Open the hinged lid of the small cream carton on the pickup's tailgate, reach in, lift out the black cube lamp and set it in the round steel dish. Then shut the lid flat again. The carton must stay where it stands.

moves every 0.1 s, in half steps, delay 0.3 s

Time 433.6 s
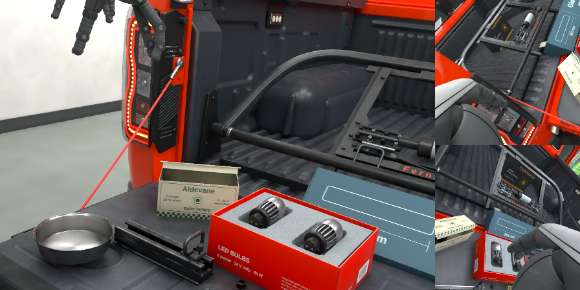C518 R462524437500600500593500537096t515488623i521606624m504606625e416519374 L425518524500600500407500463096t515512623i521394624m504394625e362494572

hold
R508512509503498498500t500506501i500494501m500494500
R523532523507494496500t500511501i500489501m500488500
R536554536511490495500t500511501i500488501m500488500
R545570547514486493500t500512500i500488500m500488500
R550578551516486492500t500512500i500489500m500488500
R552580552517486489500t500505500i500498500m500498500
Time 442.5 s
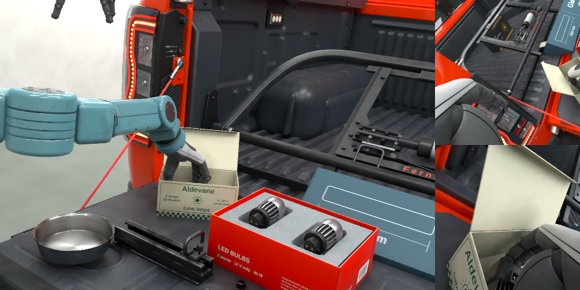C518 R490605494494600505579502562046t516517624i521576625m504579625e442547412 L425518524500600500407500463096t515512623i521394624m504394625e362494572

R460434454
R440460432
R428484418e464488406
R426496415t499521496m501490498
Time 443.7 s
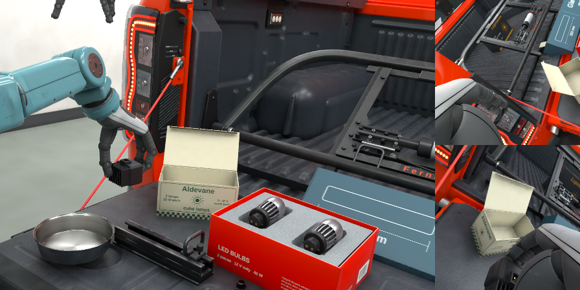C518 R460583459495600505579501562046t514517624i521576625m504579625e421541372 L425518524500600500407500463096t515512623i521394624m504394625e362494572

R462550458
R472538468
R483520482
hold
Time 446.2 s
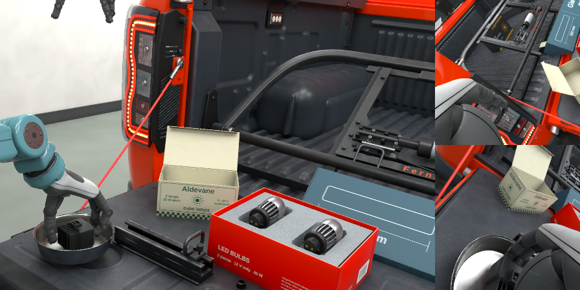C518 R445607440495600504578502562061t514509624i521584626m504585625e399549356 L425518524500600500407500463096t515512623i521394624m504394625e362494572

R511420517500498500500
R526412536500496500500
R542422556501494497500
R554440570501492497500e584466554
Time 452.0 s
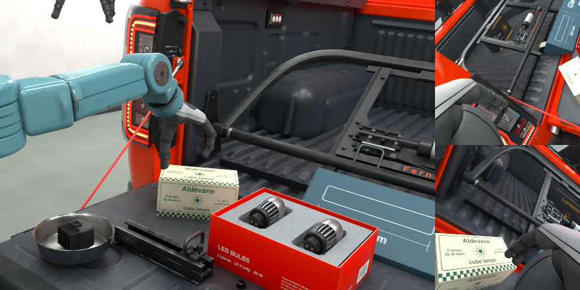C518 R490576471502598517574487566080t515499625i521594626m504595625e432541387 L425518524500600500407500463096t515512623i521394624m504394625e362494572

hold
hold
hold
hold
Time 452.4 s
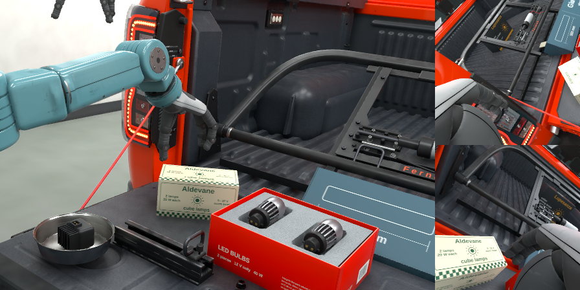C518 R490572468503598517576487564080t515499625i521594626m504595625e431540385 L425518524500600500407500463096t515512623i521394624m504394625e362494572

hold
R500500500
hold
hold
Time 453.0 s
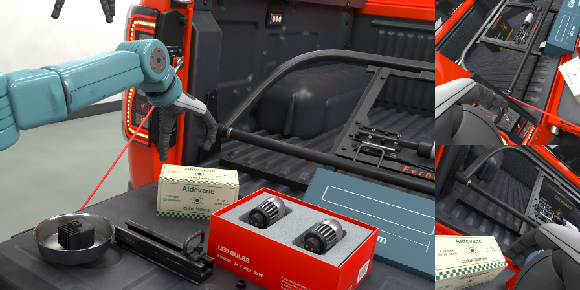C518 R490572468503598517576487564080t515499625i521594626m504595625e431540385 L425518524500600500407500463096t515512623i521394624m504394625e362494572

done
